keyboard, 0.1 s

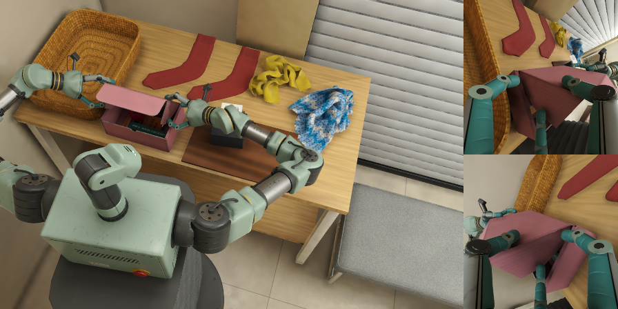R -156 1184 839, -79 41 46, 35 91 -23, 77, tips 0 -47 147, 40 23 147, -40 23 147. L -394 1169 905, 82 51 24, 54 -84 -4, 77, tips 0 47 147, 41 -23 146, -40 -22 146. Base. Camera 2128, 3 87 49, 100 -4 0

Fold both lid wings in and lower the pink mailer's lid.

R> d1 f2 s2 i2 l1 x1 L> a1 f3 s4
